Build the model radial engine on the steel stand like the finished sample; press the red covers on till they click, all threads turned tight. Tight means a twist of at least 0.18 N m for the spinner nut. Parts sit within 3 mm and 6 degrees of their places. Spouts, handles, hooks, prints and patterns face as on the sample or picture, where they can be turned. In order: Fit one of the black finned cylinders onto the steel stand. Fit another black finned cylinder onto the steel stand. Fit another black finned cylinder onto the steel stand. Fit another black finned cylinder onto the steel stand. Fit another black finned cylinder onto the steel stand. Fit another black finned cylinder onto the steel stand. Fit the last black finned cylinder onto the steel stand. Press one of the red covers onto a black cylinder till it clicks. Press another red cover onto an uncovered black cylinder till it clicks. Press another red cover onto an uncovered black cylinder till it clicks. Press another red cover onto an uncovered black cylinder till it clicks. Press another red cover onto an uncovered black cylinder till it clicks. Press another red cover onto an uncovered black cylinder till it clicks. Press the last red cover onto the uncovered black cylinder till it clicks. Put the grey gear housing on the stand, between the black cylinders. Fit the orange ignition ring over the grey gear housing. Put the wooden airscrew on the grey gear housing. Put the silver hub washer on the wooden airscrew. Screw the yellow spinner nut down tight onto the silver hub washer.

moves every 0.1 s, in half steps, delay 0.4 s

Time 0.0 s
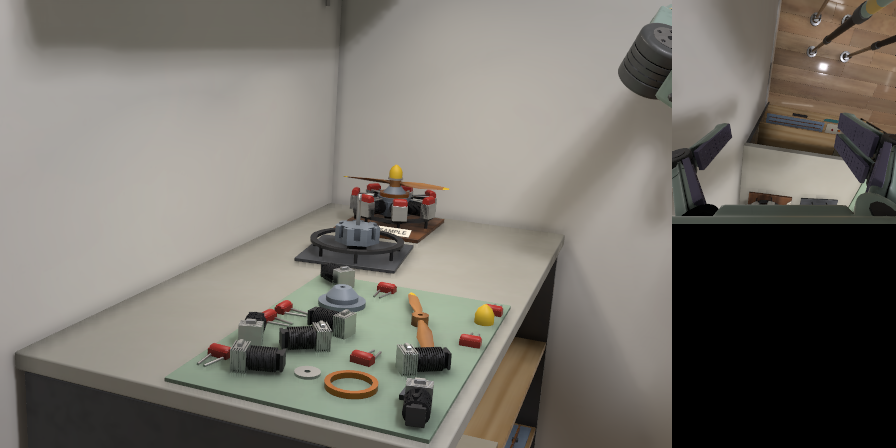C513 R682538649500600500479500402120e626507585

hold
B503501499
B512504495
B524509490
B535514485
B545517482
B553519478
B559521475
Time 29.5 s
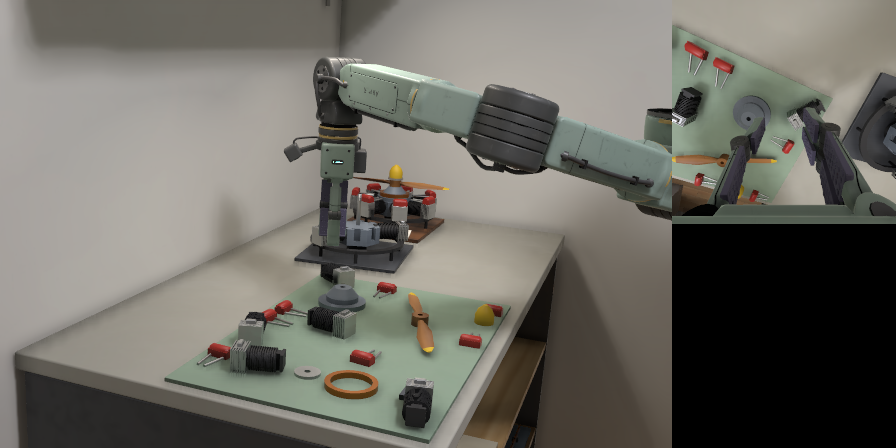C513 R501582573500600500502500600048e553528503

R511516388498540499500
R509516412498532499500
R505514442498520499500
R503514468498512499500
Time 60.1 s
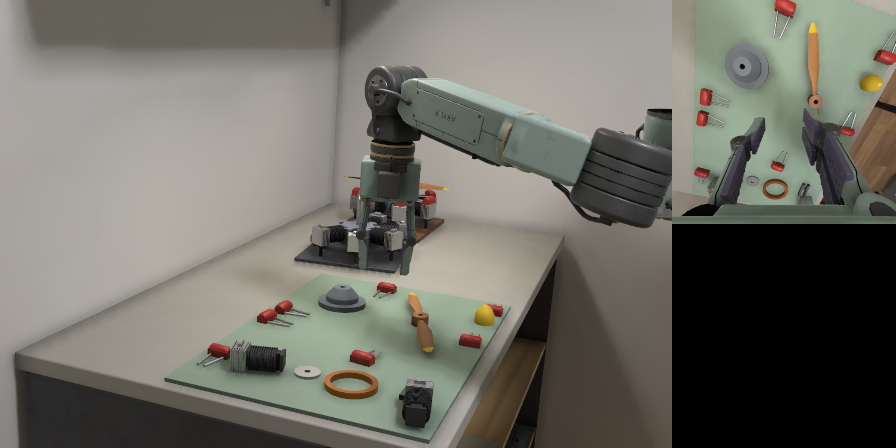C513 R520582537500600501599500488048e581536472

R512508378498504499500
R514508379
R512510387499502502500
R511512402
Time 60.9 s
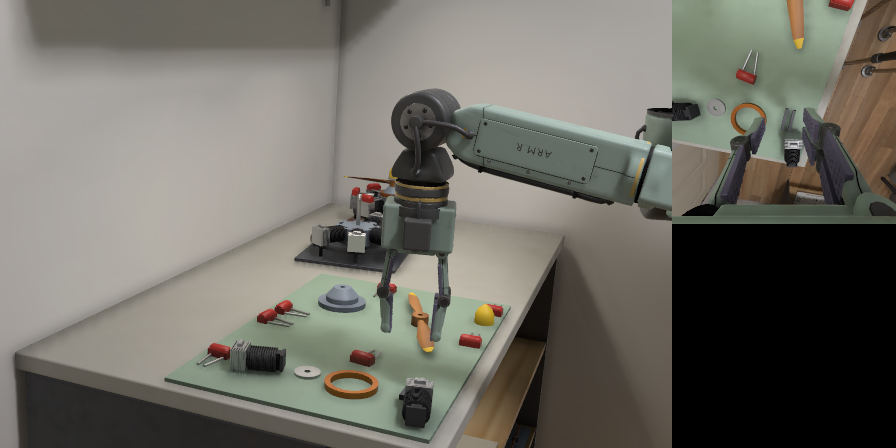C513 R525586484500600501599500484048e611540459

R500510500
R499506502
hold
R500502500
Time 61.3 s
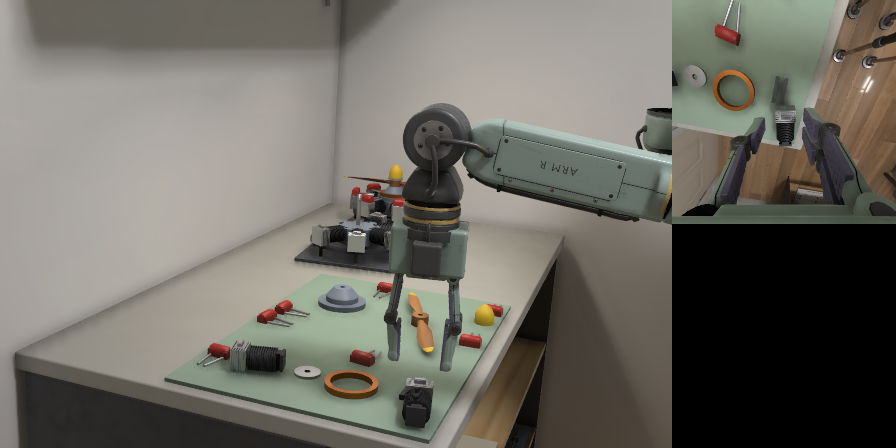C513 R527589472500600500599500483048e615542458

hold
hold
hold
R502510501
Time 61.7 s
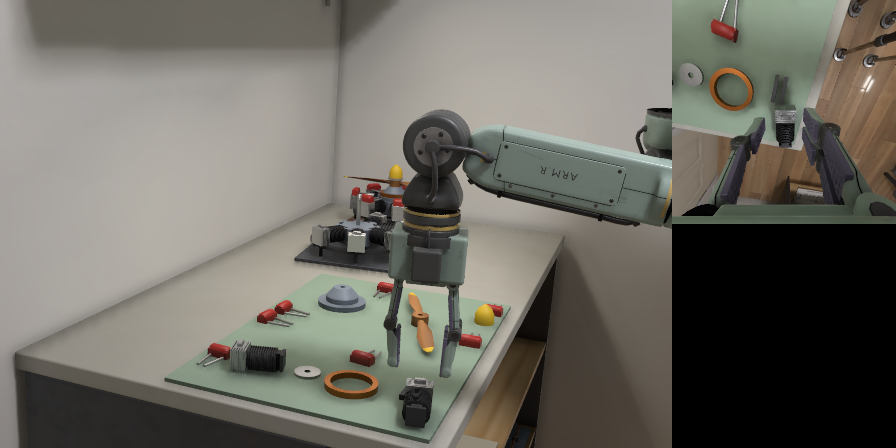C513 R527590472500600500599500483048e615542458

R502522501
R502536501
R504542502
R502536501
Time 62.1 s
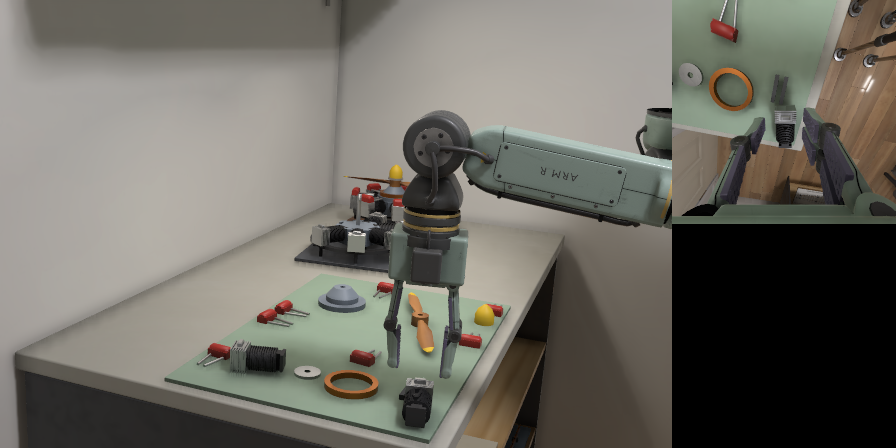C513 R527591472500600500599500483048e615542458

R500524500
R500514500
hold
hold
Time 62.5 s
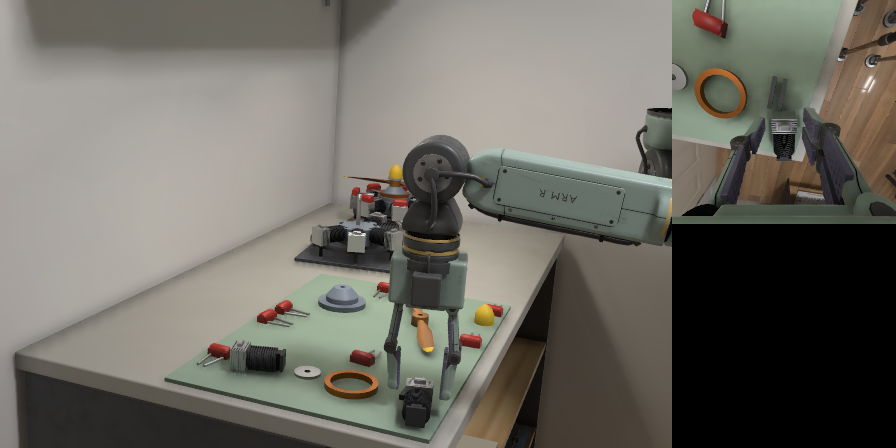C513 R527598472500600500599500483048e616546458

R500500500
hold
hold
R500500500500500500471
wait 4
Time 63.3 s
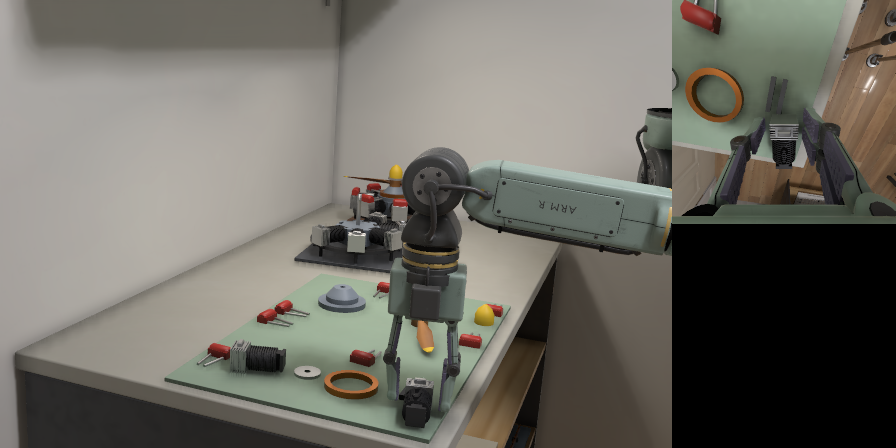C513 R527601472500600500599500483048e616547458

hold
hold
hold
hold
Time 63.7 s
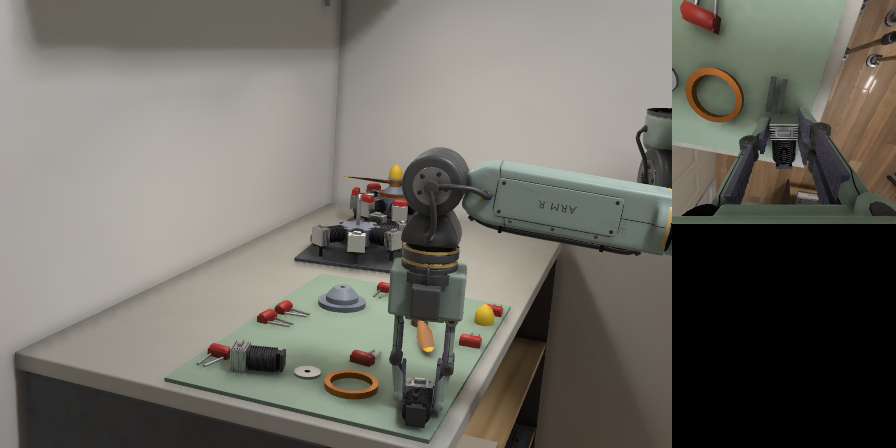C513 R527601472500600500599500483032e616547458

hold
R500492500
R500480500
R498470512500498500500
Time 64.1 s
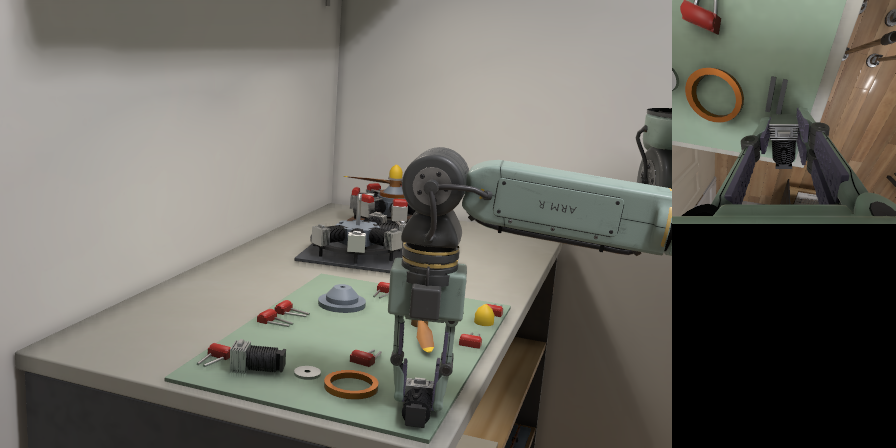C513 R527601472500600500599500483031e616547458

R495464536500496500500
R491464565500494500500
R489468591500494500500
R487472608500492500500
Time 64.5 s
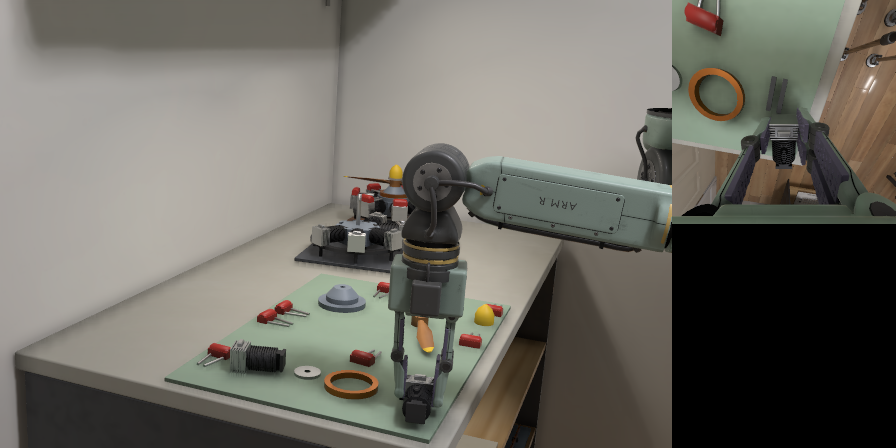C513 R527599472500600500599500483031e616546458

R487474615501490498500
R486476621501490498500
R486478623500490500500
R485478625502488501500
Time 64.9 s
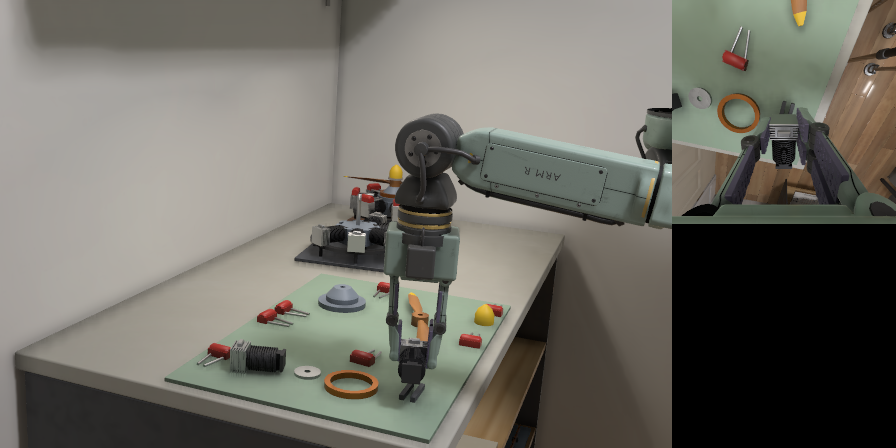C513 R526592485500600500599500487031e612542459

R485478621502488501500
R485478625502490501500
R485478625502490501500
R485478621500490500500
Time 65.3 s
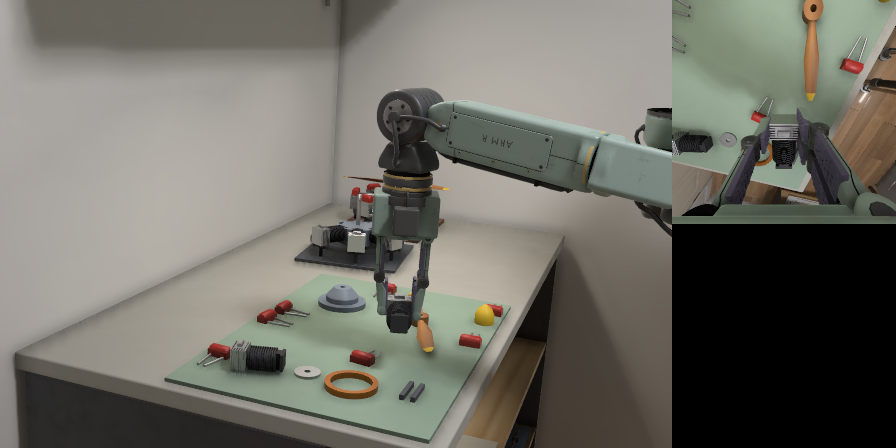C513 R523587510500600499600500494031e598537463

R485478621500490500500
R485478621502488501500
R485478625502488501500
R486478621502490501500
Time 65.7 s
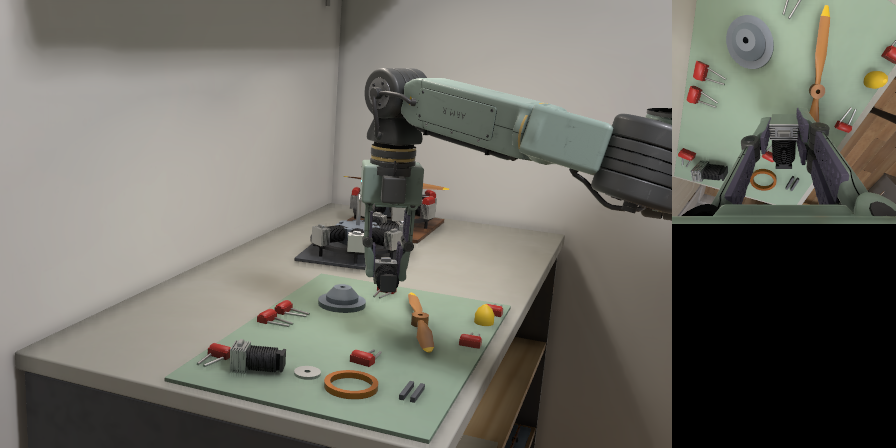C513 R519582537500600499600500503031e582531473

R485478621502490501500
R485478621502490501500
R486478623500490500500
R486478623500490500500
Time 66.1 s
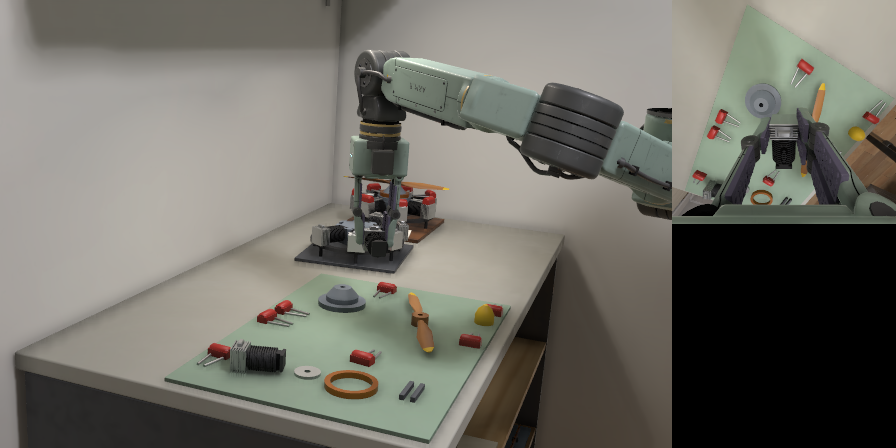C513 R516577564500600499599500511031e565525489

R486478623502490501500
R486478623501488503500
R486478623501488503500
R483480624501490503500
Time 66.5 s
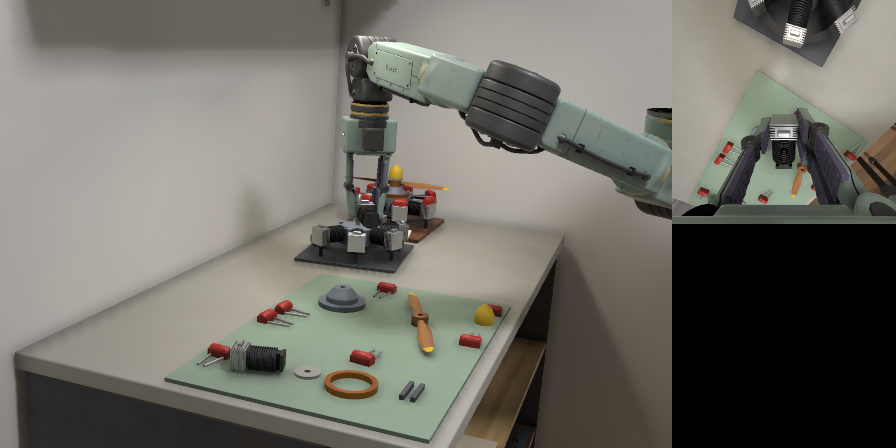C513 R513572590501600499598499519031e552521510

R483480624502490501500
R484484622502490501500
R485494616501490503500
R484508609501490503500
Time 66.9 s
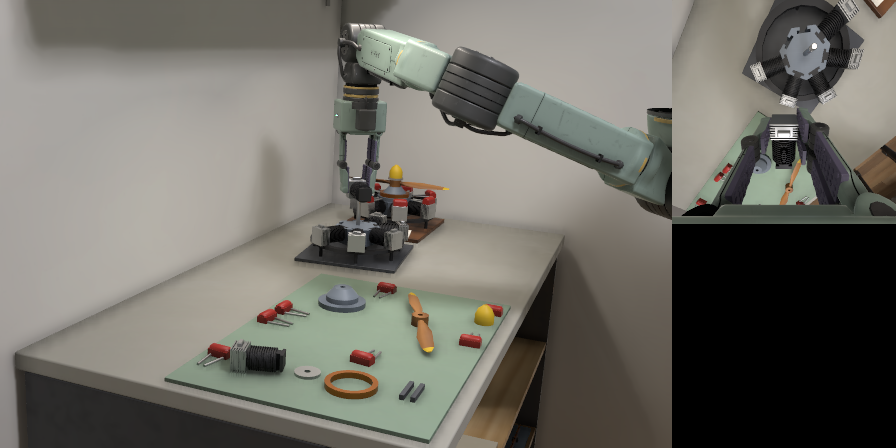C513 R510568616501600499596500527031e545518535

R487528590501492503500
R489542564501494503500
R492548537
R494546515
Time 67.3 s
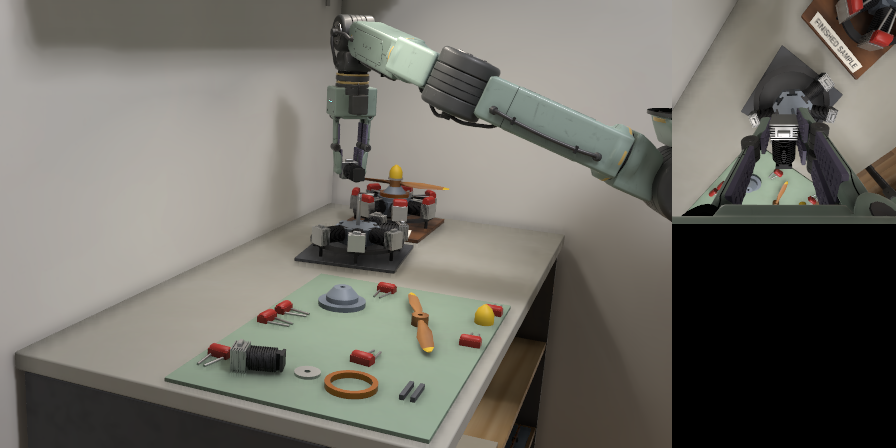C513 R506564643501600500594499534031e545519564

R496538503
R498534499
R498530499
R500526500
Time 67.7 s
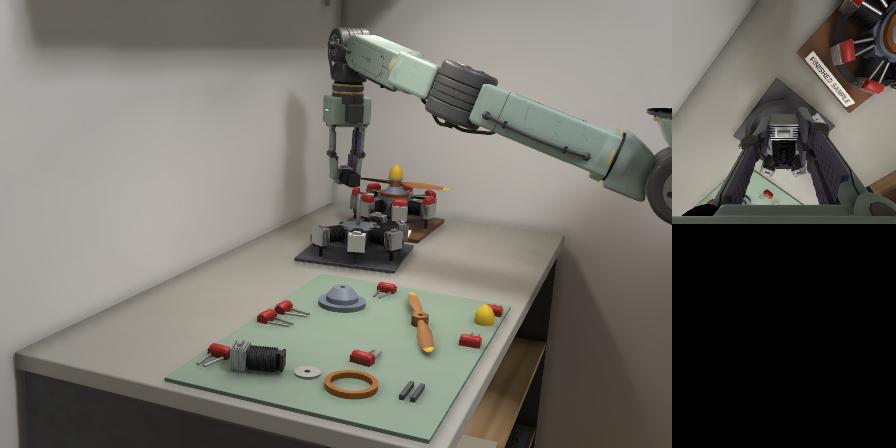C513 R505572658500600500592500539031e549525580

R501524498
R499524497
R498522499
R500516500
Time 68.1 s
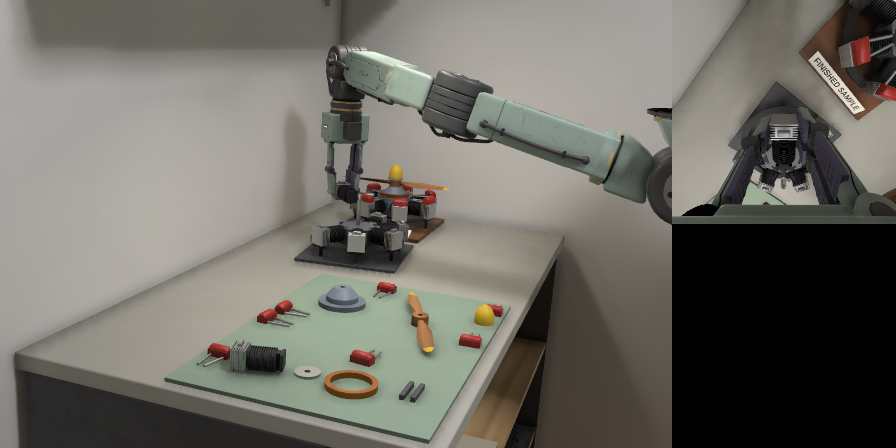C513 R504579659500600500592500538031e547528580

R500512500
R500508500
hold
hold
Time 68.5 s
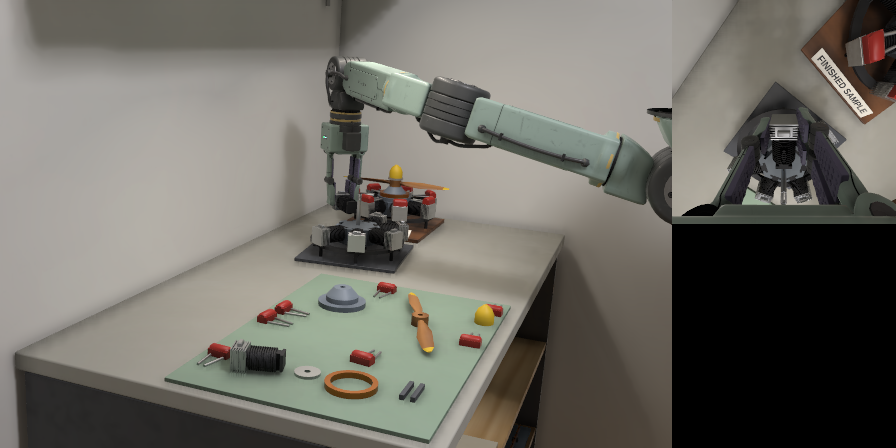C513 R504585658500600500592500538031e546531579

R500500500
hold
hold
R500504500
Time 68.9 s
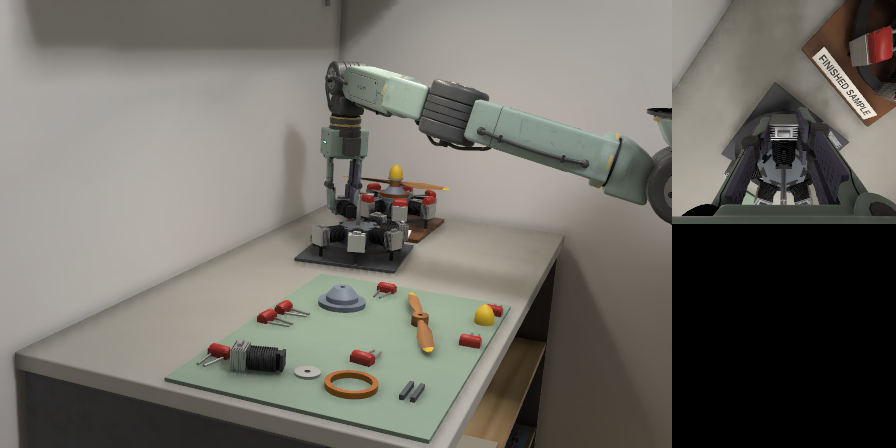C513 R504586658500600500592500538031e546532578

R500508500
R499510497
R501510498
R500512500
R502516501
R500520500
R500518500
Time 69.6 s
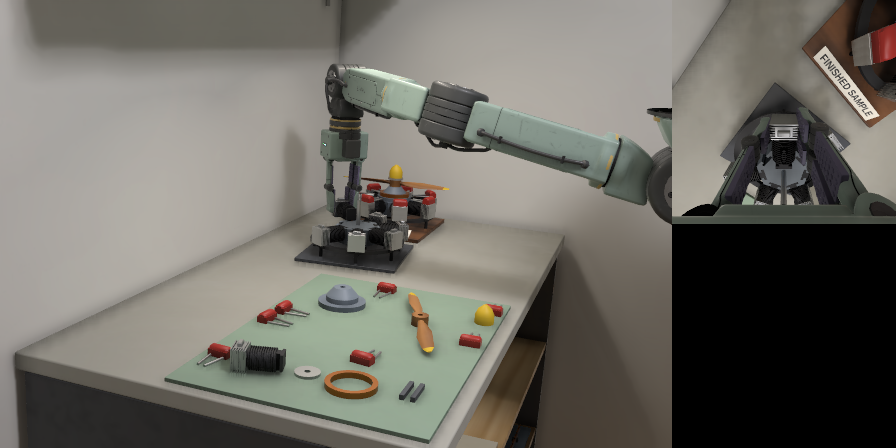C513 R504588658500600500592500538031e546532578

R500516500
R500514500
R500508500
R500504500
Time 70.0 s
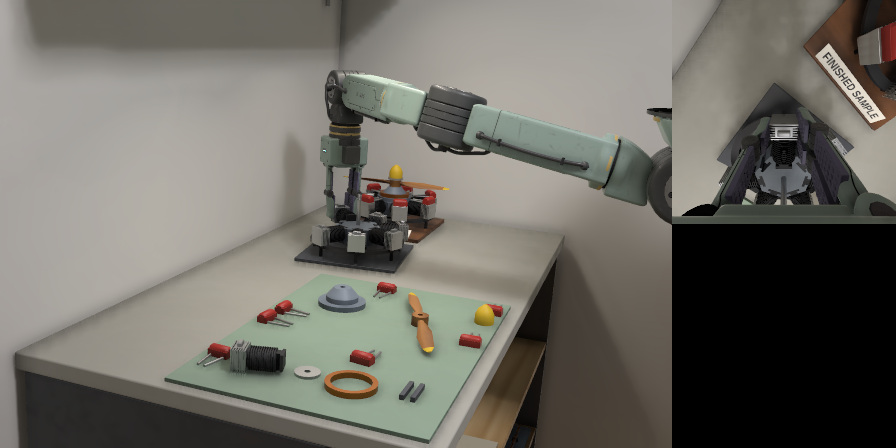C513 R504591658500600500592500538031e545534578

hold
hold
R500502500500500500517
hold
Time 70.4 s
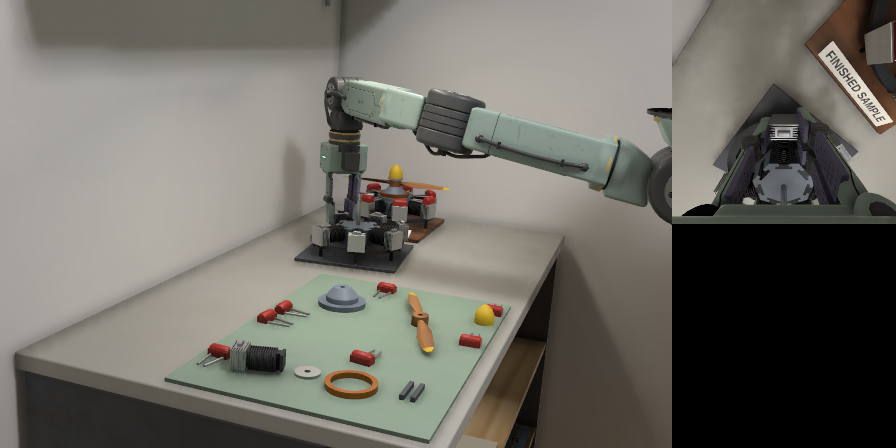C513 R504594658500600500592500538031e545535578

hold
hold
hold
hold
R500492500
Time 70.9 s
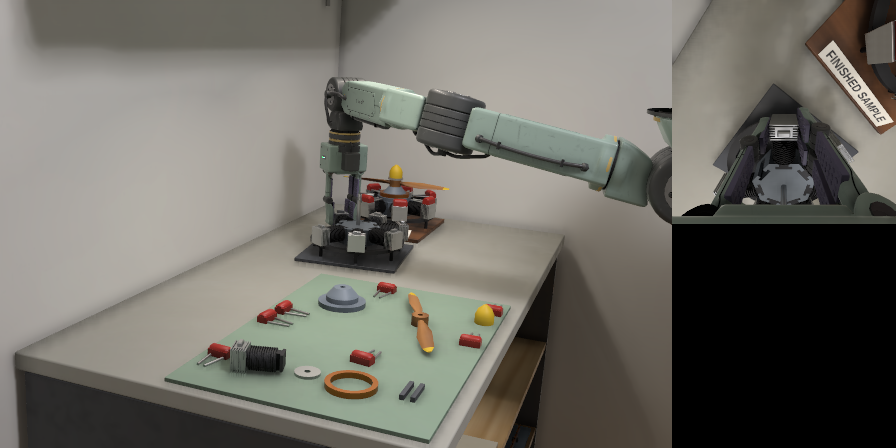C513 R504594658500600500592500538035e545535578

R500476500
R499452497500498500500
R498426490
R494414472500496500500
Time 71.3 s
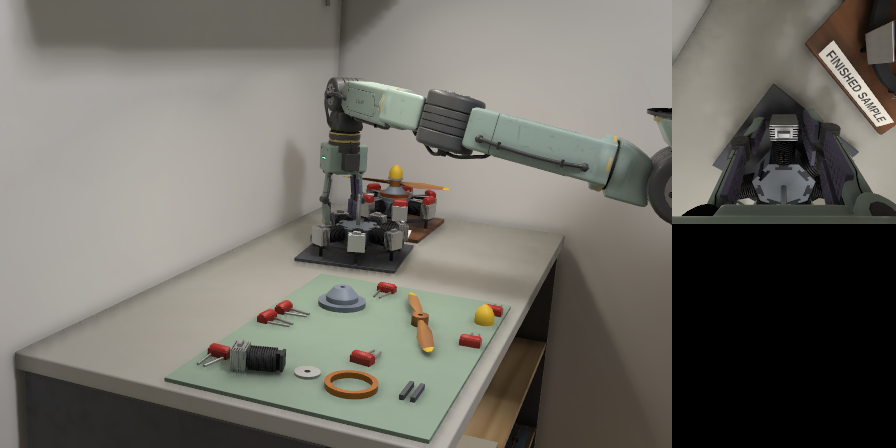C513 R504594658500600500592500538048e545535578

R489418447498490499500
R483434419498484499500
R478458399500482500500
R477484384501480498500
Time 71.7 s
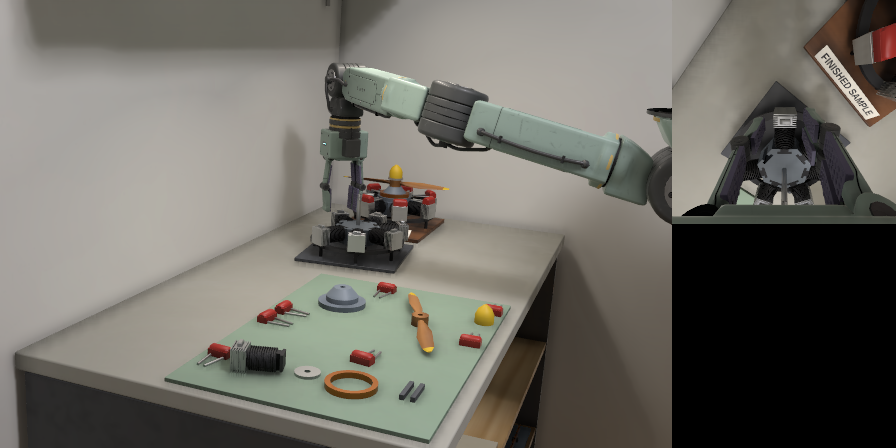C513 R504585657500600500592500539048e546531577

R476502377501476498500
R473512371498476499500
R473514373498476499500
R474516372499476497500
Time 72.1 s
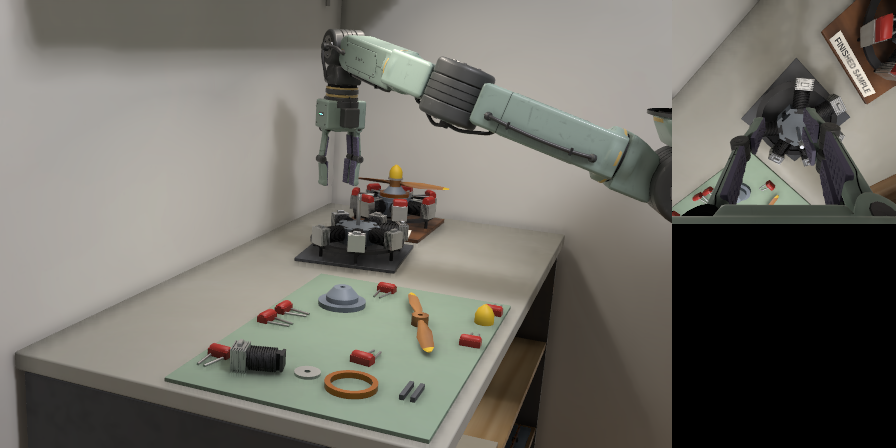C513 R501570641499600500588501548048e544522563

R475516374501476498500
R475516374500476500500
R474516372498476499500
R473516371498476499500
